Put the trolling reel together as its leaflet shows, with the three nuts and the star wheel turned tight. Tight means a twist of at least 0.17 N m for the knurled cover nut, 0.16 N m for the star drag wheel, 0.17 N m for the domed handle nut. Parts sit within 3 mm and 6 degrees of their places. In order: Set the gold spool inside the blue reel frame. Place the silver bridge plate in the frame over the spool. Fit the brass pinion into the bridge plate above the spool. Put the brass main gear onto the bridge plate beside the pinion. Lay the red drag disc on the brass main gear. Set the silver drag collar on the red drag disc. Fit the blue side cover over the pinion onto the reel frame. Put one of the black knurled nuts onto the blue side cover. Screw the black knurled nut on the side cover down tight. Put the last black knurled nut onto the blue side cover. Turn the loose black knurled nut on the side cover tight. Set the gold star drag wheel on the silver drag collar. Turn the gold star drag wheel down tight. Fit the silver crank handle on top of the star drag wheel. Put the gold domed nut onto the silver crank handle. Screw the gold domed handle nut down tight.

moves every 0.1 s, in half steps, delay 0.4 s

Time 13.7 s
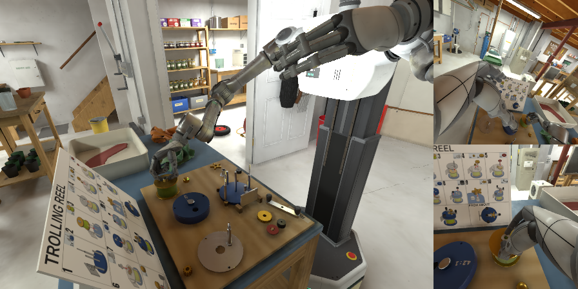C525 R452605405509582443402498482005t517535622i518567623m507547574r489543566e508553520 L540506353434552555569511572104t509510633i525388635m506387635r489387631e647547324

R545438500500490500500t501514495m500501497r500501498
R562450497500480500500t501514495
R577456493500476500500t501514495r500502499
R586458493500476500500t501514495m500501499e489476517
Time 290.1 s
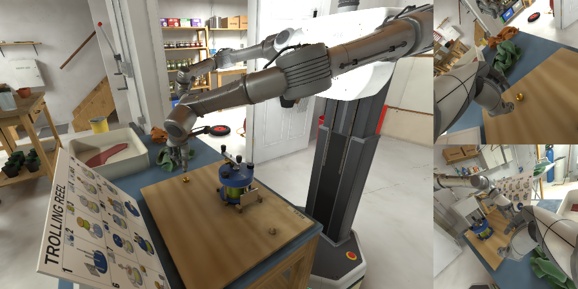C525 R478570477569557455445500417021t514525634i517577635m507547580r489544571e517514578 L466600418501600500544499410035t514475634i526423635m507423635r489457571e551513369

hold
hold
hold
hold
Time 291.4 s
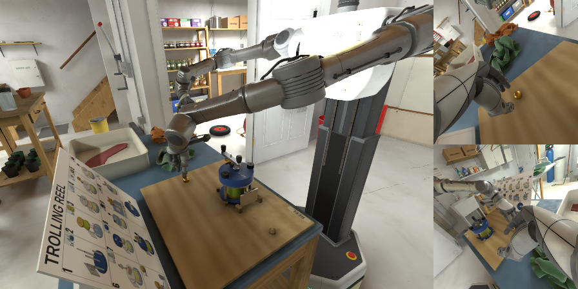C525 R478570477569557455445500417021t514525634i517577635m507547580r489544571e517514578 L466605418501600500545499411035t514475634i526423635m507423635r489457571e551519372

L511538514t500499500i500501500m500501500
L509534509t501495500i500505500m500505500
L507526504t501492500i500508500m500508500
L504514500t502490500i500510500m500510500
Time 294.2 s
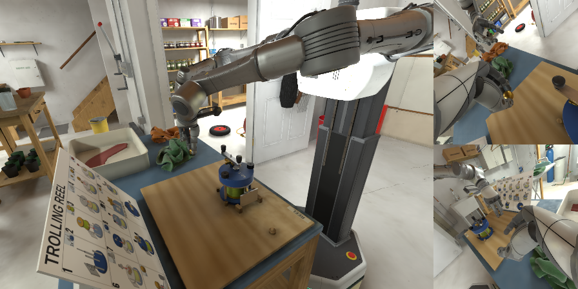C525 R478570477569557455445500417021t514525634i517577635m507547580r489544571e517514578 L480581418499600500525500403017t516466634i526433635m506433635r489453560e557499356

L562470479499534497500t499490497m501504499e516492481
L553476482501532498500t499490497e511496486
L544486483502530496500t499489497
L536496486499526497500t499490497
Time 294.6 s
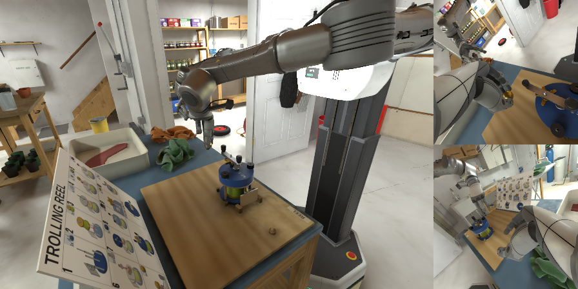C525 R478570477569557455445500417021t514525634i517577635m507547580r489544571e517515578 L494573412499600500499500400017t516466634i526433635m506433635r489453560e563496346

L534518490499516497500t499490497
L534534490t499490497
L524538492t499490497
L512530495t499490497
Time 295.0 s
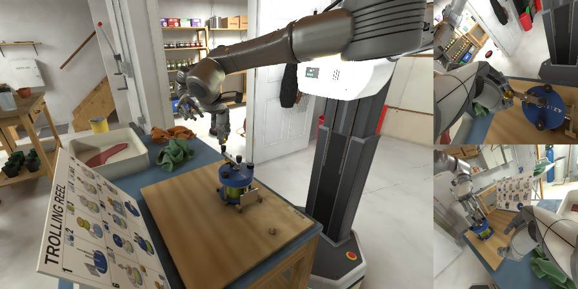C525 R478569477569557455445500417021t514525634i517577635m507547580r489544571e517514578 L506568408500600500475500403017t516466634i526433635m507432635r489453560e568493341

L504518500t499490497
L502506501t499490497
Lt499490497
Lt499490497
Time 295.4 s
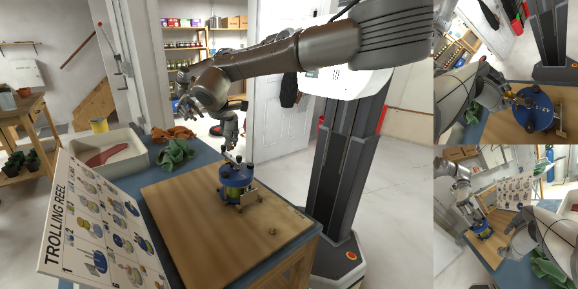C525 R478570477569557455445500417021t514525634i517577635m507547580r489544571e517514578 L512574406501600500468500405017t516466634i526433635m507432635r489453560e570497339

Lt499490497
Lt499490497
Lt499490497
R503498499 Lt499490497
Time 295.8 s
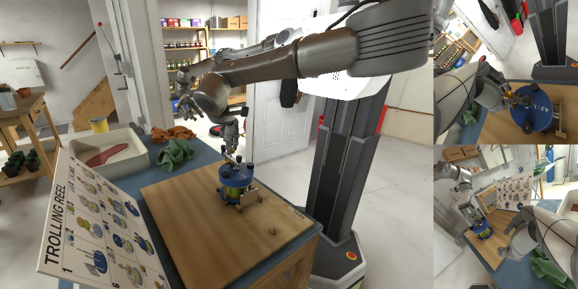C525 R478570477569557455445500417021t514525634i517577635m507547580r489544571e517514578 L512576406501600500468500405017t516466634i526433635m507432635r489453560e570498339

Lt499490497
L503500499t499490497
Lt499490497
Lt499490497
L503498499t499490497
Lt499490497
L503500499501500503500t499490497
L503506499503500504500t499490497
L504510500t499490497e496508505
L503512499t499490497e496504505
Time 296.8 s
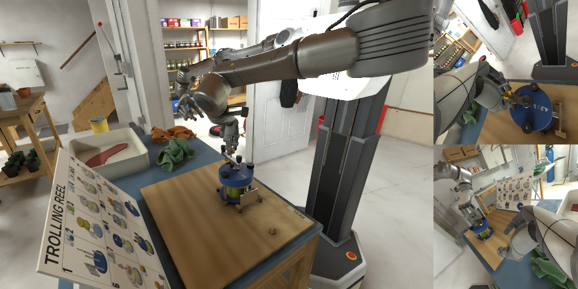C525 R478570477569557455445500417021t514525634i517577635m507547580r489544571e517514578 L512577406501600500468500405017t516466634i526433635m507432635r489453560e570499339

L502510501t499490497
L502508501t499490497
L503506499t499490497
Lt499490497
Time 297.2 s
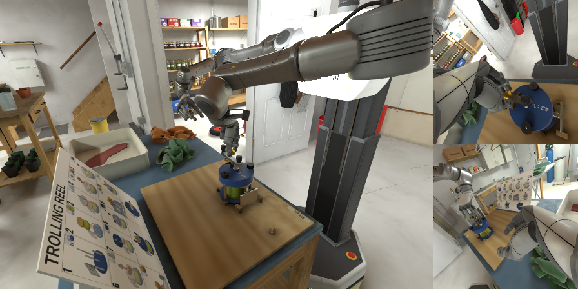C525 R478570477569557455445500417021t514525634i517577635m507547580r489544571e517515578 L512579406500600501468501405017t516466634i526433635m507432635r489453560e570499339

Lt499490497
L503500499t499490497
Lt499490497
Lt499490497
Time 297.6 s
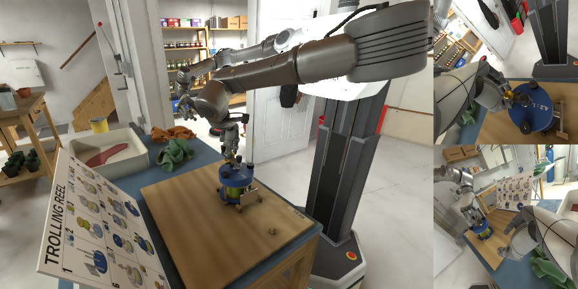C525 R478569477569557455445500417021t514525634i517577635m507547580r489544571e517515578 L512580406500600501468501405017t516466634i526433635m507432635r489453560e570500339

Lt499490497
L503500499500520500500t499490497
L503500499500554500500t499490497
L502500501500580500500t499490497e448516561
L502500501498590499500t499490497
L502500501498594499500t499490497e444506577
L504500500498596499500t499490497
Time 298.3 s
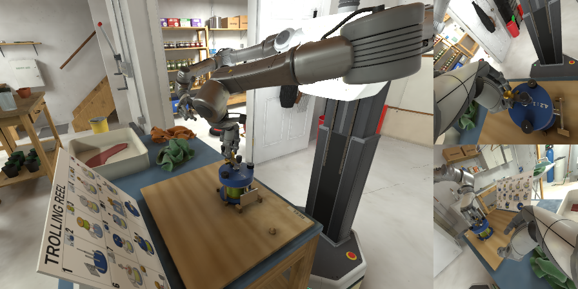C525 R478569477569557455445500417021t514525634i517577635m507547580r489544571e517515578 L512580406499600501457501409017t516466634i526432635m507432635r489453560e569501341

L504500500497596501500t499490497e458496568
L504500500497594501500t499490497
L504498500497586501500t499495499i500502499m500502499e470482552
L504500500497568501500t500499500i500499500m500499500
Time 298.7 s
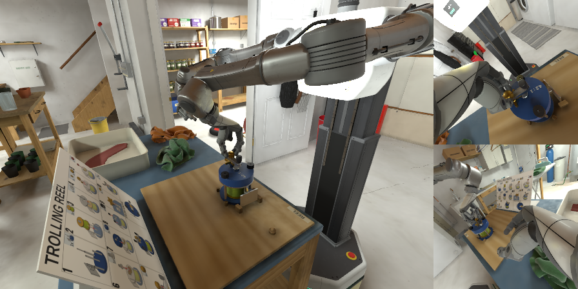C525 R478570477569557455445500417021t514525634i517577635m507547580r489544571e517514578 L511581406500600502410501457017t516466634i526432635m507432635r489453560e558503354

L503500499497536501500t500501500e487474527
L503500499498498499500i500499500m500499500e491476518
L504498497500458500500i500499500m500499500e502490496
L504498497499422502500t500501500i500499500m500499500
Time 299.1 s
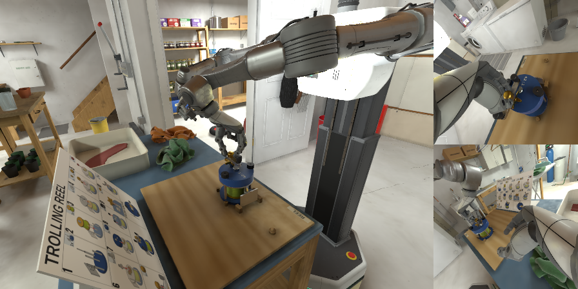C525 R478570477569557455445500417021t514525634i517577635m507547580r489544571e517514578 L512580407501600501402500522018t516467634i526433635m507432635r489453560e551501365

L504496497499404502500t500502500i500497500m500497500
L504498497502398501500t500503500
L504496497502396501500t500502500m500498500
L505498498502396501500i500499500m500498500r500502505e548500430
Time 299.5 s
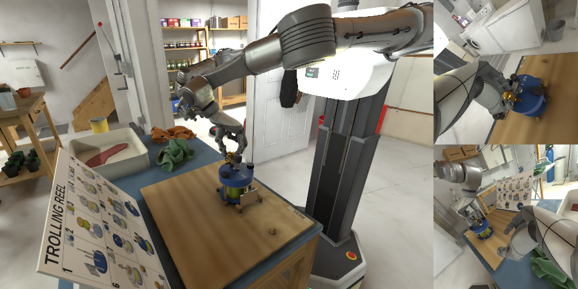C525 R478570477569557455445500417021t514525634i517577635m507547580r489544571e517514578 L512581407500600499400500500022t515468634i526431635m507430635r489453560e551497365

L504496500502398501500t501496500i500502500m499504500r500503511
Re495504496 L504496500502402501500i500503500e553484437
L503496499503426499500t501496500m500505500
L503496499504464500500t500501500i500503500m500504500
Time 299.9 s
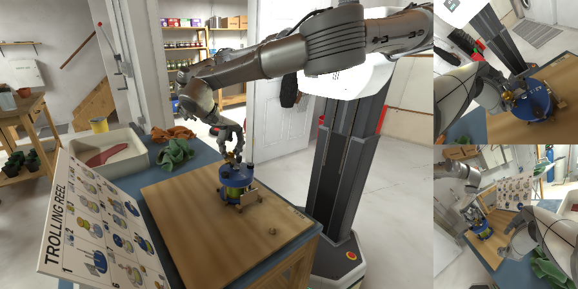C525 R478570477569557455445500417021t514525634i517577635m507547580r489544571e517514578 L512581406500600499422499438026t515471634i526428635m507428635r489453561e557499355

Li500503500m501500500
Li500503500
Lt500497500i500499500m500502499
L504498497500520500500t500494499i499500500m499504499r500500497
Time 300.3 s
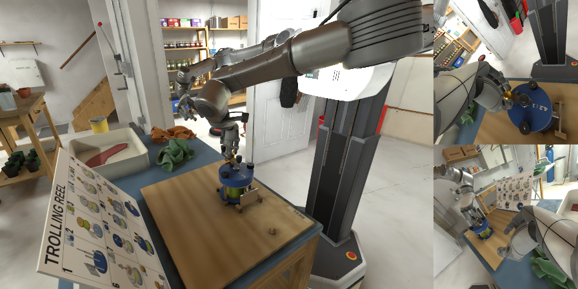C525 R478570477569557455445500417021t514525634i517577635m507547580r489544571e517514578 L512581406501600499471500404021t516468634i526431635m507431636r489456571e567495342

L504498497499556502500e464514538
L503500499500582500500r500500497
L502498501498592499500t500495499i500502499m500504498r500500497e446520569
L502498501498596499500t500494498i500503499m500505498r500500497
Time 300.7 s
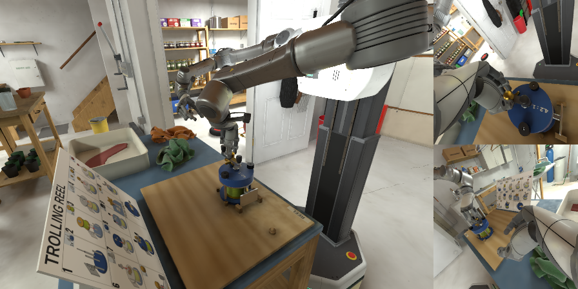C525 R478570477569557455445500417021t514525634i517577635m507547580r489544571e517514578 L512581406501600500471500404020t515469634i526432635m507432635r489456571e568495340

L504500500498596499500t500493498r500500497e453508573
L504500500500596500500t500492498i499504499m500506498r500500497
L503498499497598501500t500490497r500499497e465496563
L503498499497588501500t500495499i500502500m500502499r500500499
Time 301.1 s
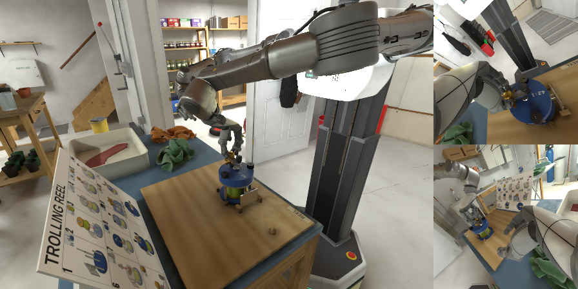C525 R478569477569557455445500417021t514525634i517577635m507547580r489544571e517514578 L512580406500600500421500439019t516467634i525432635m506432635r489456567e560499351

L503498499497570501500t500501500i501500500m500499500r500500502
L503498499498538499500i500499500
L503500499498496499500t500501500m500499500
L504500497499456502500t500501500i500499500m500499500e504502493
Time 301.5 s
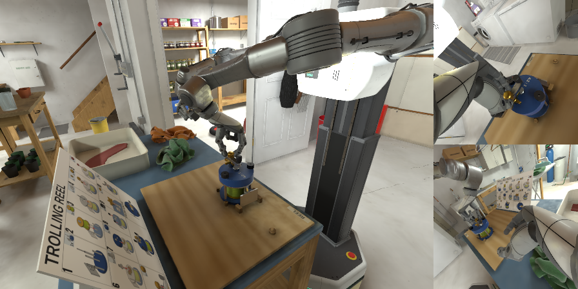C525 R478570477569557455445500417021t514525634i517577635m507547580r489544571e517514578 L512581406500600501400500507018t516467634i525432635m506433635r489456563e552499364

L504498497499422502500t500501500i500498500m500499500
L503498499500404500500t500502500i500497500m500498500
L504498497502398501500m500497500e531506446
L505498498502396501500t500501500
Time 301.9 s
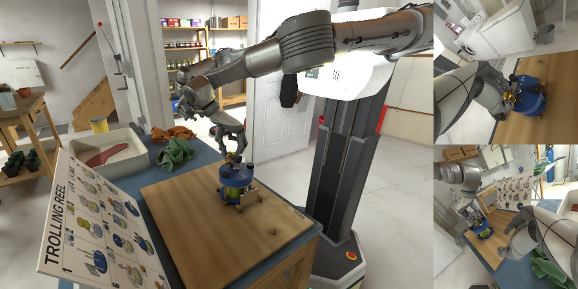C525 R478570477569557455445500417021t514525634i517577635m507547580r489544571e517514578 L512581407501600500402501522021t515469634i525431635m506432635r489456566e550499367

L505498498500396500500t500501500i500499500m500497500r500501503e547492432
L505498498502398501500t500497500i500503500m501504500r500501506
L503496499502402501500t501496500i500504500r500500505e553480432
L503496499502426501500m500505500
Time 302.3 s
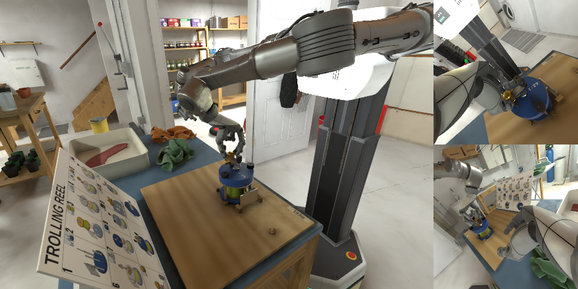C525 R478570477569557455445500417021t514525634i517577635m507547580r489544571e517514578 L512581406500600499411500453026t515471634i525428635m506429635r489456566e555500358

L503496499502464501500t501497500i500504500m500501499
Lt499500500i500499500m500502499
Lt500496499i500501499m500504498r500500499
Lt501491498i499503499m500506498r500500497
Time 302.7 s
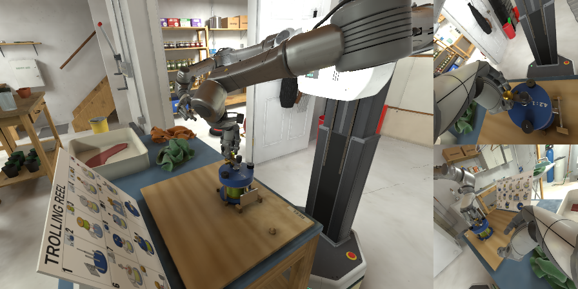C525 R478570477569557455445500417021t514525634i517577635m507547580r489544571e517514578 L512581406501600499465499406021t515468634i526431635m507431636r489457571e566496343

L505498498502520501500t500493498i499503499m499504499
L504498500502554501500t500493498r500500497e467520535
L502498501500580500500t500494498i500503499m500505498r500500497
L500498500498592499500t500493498r500500497e442520574
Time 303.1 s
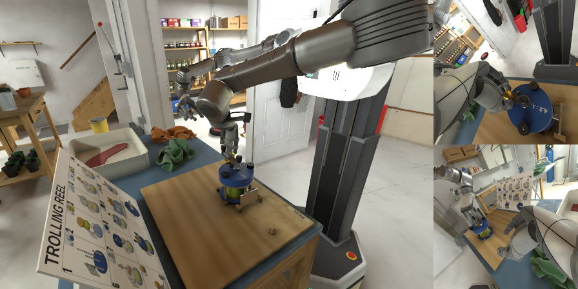C525 R478570477569557455445500417021t514525634i517577635m507547580r489544571e517514578 L512581406501600500473500404020t516468634i526432635m507432635r489456571e568495341

L502498501498598499500t500492498i500503499m500505498r500500497
L504498502500598500500t500491498i499504499m500506498r500499497e450510576
L504498500500598500500t500491498r500499497
L504498500497598501500t500491498m500505499r500499497e466502561
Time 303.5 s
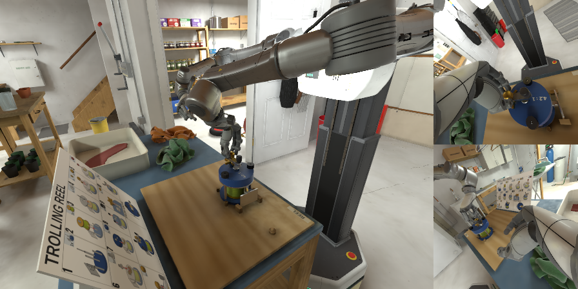C525 R478570477569557455445500417021t514525634i517577635m507547580r489544571e517514578 L512581406500600500435500424018t516466634i525433635m507432635r490456567e563498347

L504498502497588501500t500495499i500501500m500502499r500500499
L502498501497570501500t500499500i500499500m500499500r500501502e482492536
L503498499498538499500t500501500
L503498499498498499500i500499500m500499500
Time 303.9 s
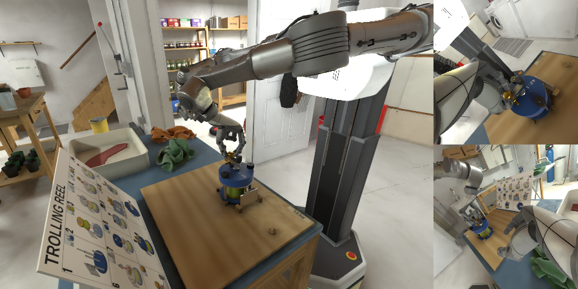C525 R478570477569557455445500417021t514525634i517577635m507547580r489544571e517514578 L512581406500600501401501488017t516467634i525433635m507433635r489455563e554500361

L504500497499456502500t500501500i500499500m500499500
L504500497499422502500i500498500m500498500e512510475
L504498497500404500500t500502500i500498500m500498500
L504498497500398500500e530506448
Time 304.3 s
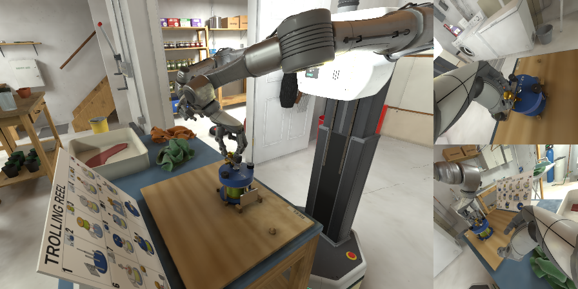C525 R478570477569557455445500417021t514525634i517577635m507547580r489544571e517514578 L512581407501600500404501528020t515468634i525432635m507432635r490456564e550499367

L505498498502396501500m500497500r500500502
L505496498502396501500t500501500i500499500r500500504e548490430
L504498497502398501500t501496500i500502500m500504500r500500507
L503496499499402502500i500503500
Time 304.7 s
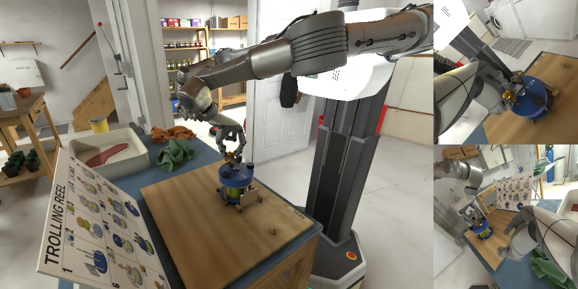C525 R478570477569557455445500417021t514525634i517577635m507547580r489544571e517514578 L512581406501600499405500470024t515469634i525430635m507430635r490456564e553500361

L504496500502428501500i500503501m500505500e541482453
L503496499504466502500t500501500i500503500m500500499
L503498499t500501500i500501500m500501499
Lt500495499m500503499r500500499
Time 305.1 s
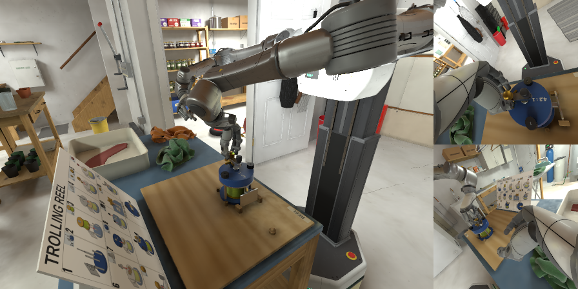C525 R478570477569557455445500417021t514525634i517577635m507547580r489544571e517514578 L512581406501600499453499412023t515469634i525430635m507430635r490457570e563498346

Lt501491498i500502499m500505499r500500497
L503498499500504500500t500494499i500501499m500504499
L503498499500532500500t500494499i499502500r500500497
L503498499500566500500t500494498i499503499m500505498r500500497e457524548
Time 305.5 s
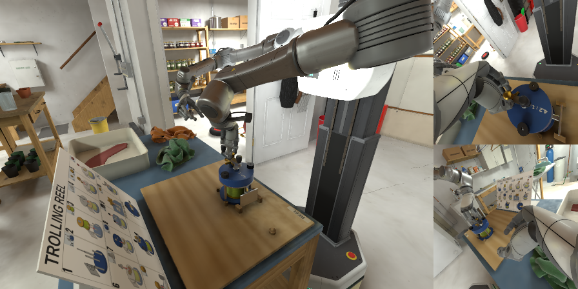C525 R478570477569557455445500417021t514525634i517577635m507547580r489544571e517514578 L512581406500600500475500403021t515469634i525432635m507431635r489456572e569495340

L502500501500588500500t500494498r500500497
L502500501500594500500t500493498r500500497e445522571
L503498499500596500500t500492498r500500497
L503498499497598501500t500491497i500504499m500505498r500499497e453506573
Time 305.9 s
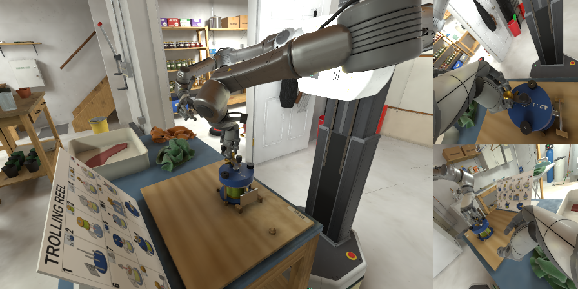C525 R478569477569557455445500417021t514525634i517577635m507547580r489544571e517514578 L512581406500600500458500409018t516466634i525432635m507432635r490456568e567496342

L502498501497598501500t500490497r500499497e459496569
L502498501498594499500t500492498i500503499
L503498499498580499500t500497500i499501500m500502500r500501500e479496543
L504498500497560501500t500501500i499500500m500499500r500501502
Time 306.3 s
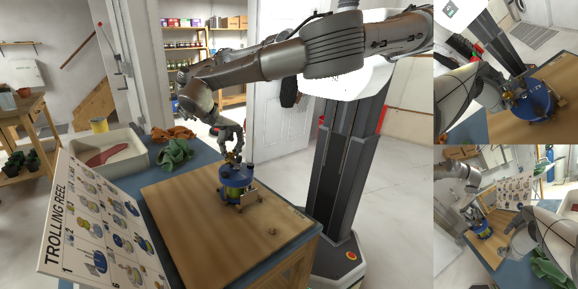C525 R478570477569557455445500417021t514525634i517577635m507547580r489544571e517514578 L512581406500600501409501459018t516467634i525433635m507432635r490456564e557501355

L504498500497522501500i500499500
L503498499499482502500t500501500i500499500m500499500
L503498499499442502500i500498500m500499500
L504500497500412500500t500502500i500497500m500497500e518506467
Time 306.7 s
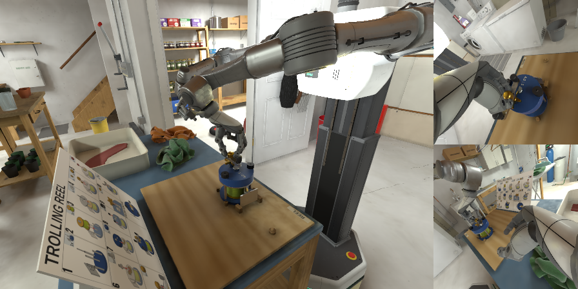C525 R478569477569557455445500416021t514525634i517577635m507547580r489544571e517514578 L511581406501600501402501522019t516467634i525432635m507432635r490456562e551500366

L504500497500398500500
L504498497500396500500i500499500e535502442
L505496498502396501500t500501500i500499500m500498500r500500503
L505496498502396501500t500499500m500501500r500500507e549490431
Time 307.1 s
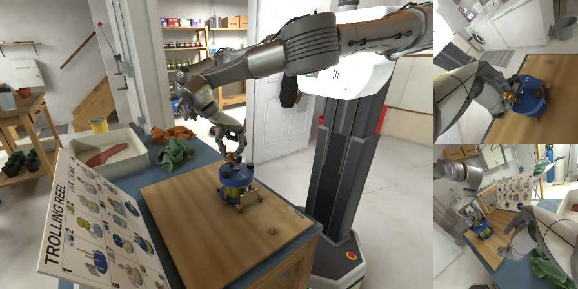C525 R478570477569557455445500417021t514525634i517577635m507547580r489544571e517514578 L512581407500600500400500499022t515469634i525431635m507431635r490456564e551500365

L504498497502400501500t501496500i500503500m500505500r500500507
L503498499502410501500
L504498500502442501500t501496500m500505500e534488463
L504498500502478501500t500501500i500503500m500500499
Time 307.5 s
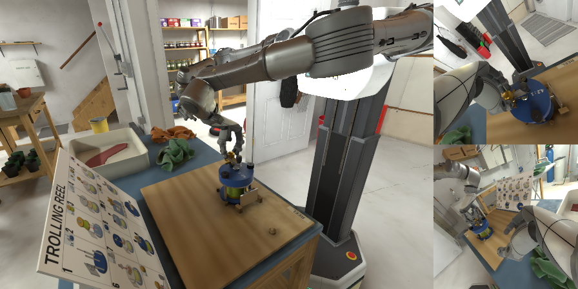C525 R478570477569557455445500417021t514525634i517577635m507547580r489544571e517514578 L512581406501600499430500429026t515470634i525429635m507428635r490456566e559500352

L503498499502496501500i500503500m500499499
Lt500499500i500499500m500502499
Lt500494499i500500499m499504500r500500499
Lt501493498i500501499m499505499r500500497
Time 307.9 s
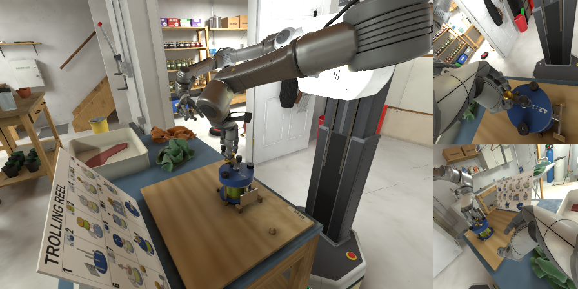C525 R478570477569557455445500417021t514525634i517577635m507547580r489544571e517514578 L512581406501600499476499403020t516468634i525431635m507431636r490456571e569496340

Lt500493498i500503499
L504500497t500493498m500505498r500500497
Lt500493499i499503500r500500497
Lt500494499r500500497
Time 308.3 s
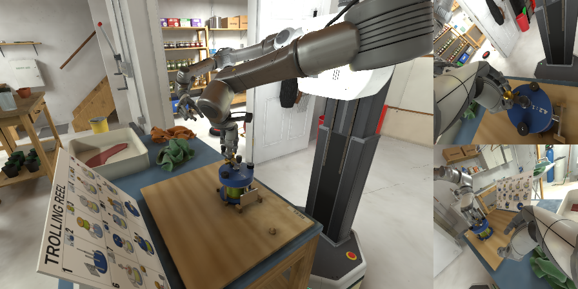C525 R478570477569557455445500417021t514525634i517577635m507547580r489544571e517514578 L512581406501600500476500403019t516467634i526432635m507432636r489456571e569496340

Lt500493498m500505498r500500497
Lt500493498r500500497
L504498497500516500500t500491498i499504499m500506498r500499497
L503498499500552500500t500491498r500499497e467520535
L503500499500580500500t500491497m500507497
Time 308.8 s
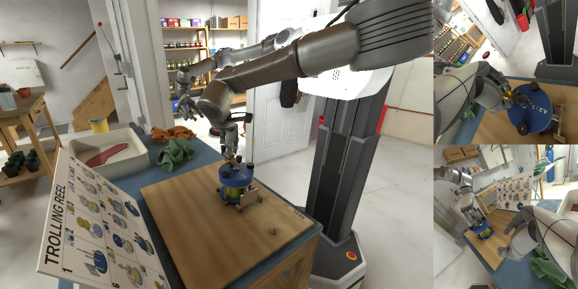C525 R478570477569557455445500417021t514525634i517577635m507547580r489544571e517514578 L512581406501600500476500403018t516466634i525432635m507432635r490456566e569496339

L503500499500594500500t500491497r500499498e443518570
L503500499500598500500t499491497
L504498500497598501500t499491498r499499499e447508577
L504498500497598501500t499491498m500506498r499499499
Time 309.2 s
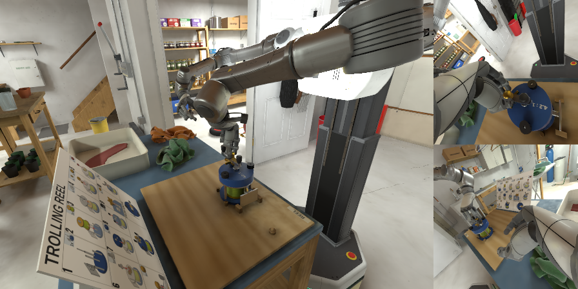C525 R478569477569557455445500417021t514525634i517577635m507547580r489544571e517514578 L512581406500600500459500409018t516466634i525432635m507432635r490455563e567498343

L503498499498600499500t499491498e464502565
L503498499498590499500t500494498i500502499m500503499
L503498499497572501500t500499500i500499500m500500499r501501501e482492536
L504498497500542500500t500500499m500499500
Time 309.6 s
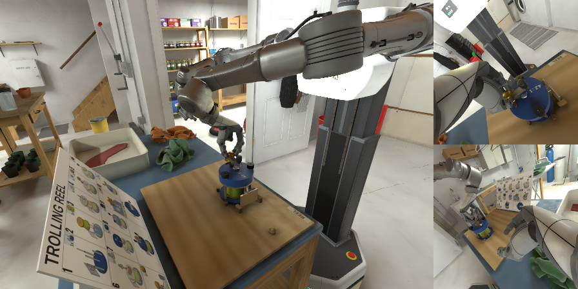C525 R478570477569557455445500417021t514525634i517577635m507547580r489544571e517514578 L512581406500600501409500459017t516466634i525432635m506433635r489454561e556500357

L504500497500500500500t500501500i500499500m500499500
L504500500499460502500i500499500m500499500
L503498499499426502500t500501500i500498500m500499500e511510478
L504498497500404500500t500502500i500496500m500497500
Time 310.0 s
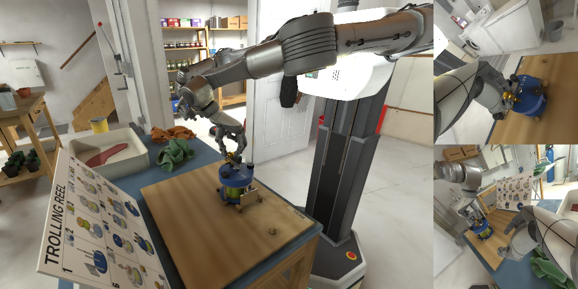C525 R478570477569557455445500417021t514525634i517577635m507547580r489544571e517514578 L512581406500600500403500524019t516467634i525432635m506433635r489454560e551500366

L504498497502396501500i500497500e531502446
L504498497502396501500
L505498498502396501500t500501500i500499500m500498500r500501504e547498432
L504498500502398501500t500497500i501502500m500503500r500502510
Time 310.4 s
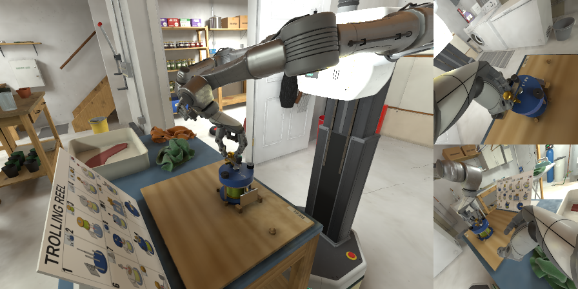C525 R478570477569557455445500417021t514525634i517577635m507547580r489544571e517514578 L512581406500600499400500501022t515469634i525431635m506431635r490455561e552500364

L504496500502402501500t501495500i501503500m500505500e554482435
L504496500502422501500
L503496499504460502500t501496500i500504500m500499500
Lt500501500i500504500
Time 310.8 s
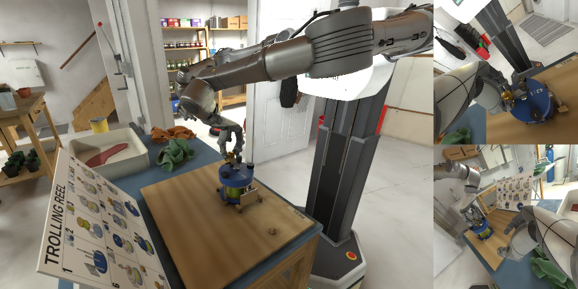C525 R478570477569557455445500417021t514525634i517577635m507547580r489544571e517514578 L512581406500600499428499430027t515471634i525428635m506428635r490455562e560500350

Li500504500
Lt500497499i499500500m500504499
L503498499500516500500t500494499i499500499r500499497
L503498499500550500500m500504499r500500497e467522535
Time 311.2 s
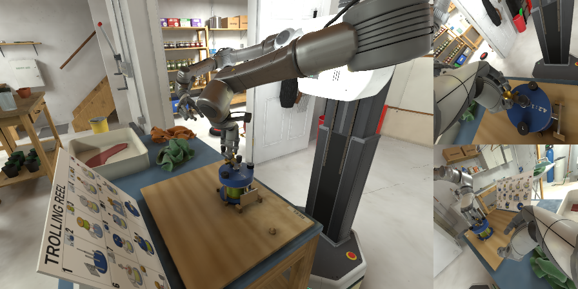C525 R478569477569557455445500417021t514525634i517577635m507547580r489544571e517514578 L512581406500600499474499403020t516467634i526431635m507430636r490457571e569496340

L502500501500578500500t500495499i500503499r500500497e450522558
L502500501500592500500t500494498m500504498r500500497
L502498501498598499500t500493498i499504499m500505498r500500497e442516578
L504498502498598499500t500492498r500500497
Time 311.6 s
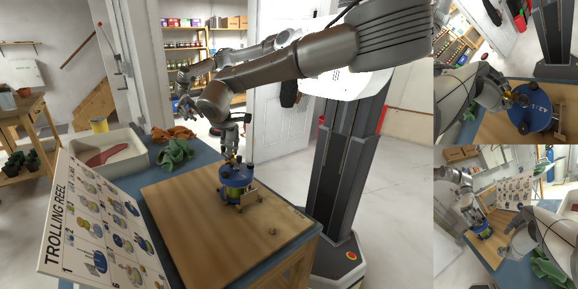C525 R478570477569557455445500417021t514525634i517577635m507547580r489544571e517514578 L512581406500600500470500405019t516467634i526431635m507431635r490456570e569497340

L504498502498598499500t500491498i499504499r500499497e456502572
L502498501498598499500t500490497m500505498r500499497
L502498501497588501500t500494498i500502499m500503499r500500499e473498551
L504498502497572501500t500499500i500501500m500501500r500501502
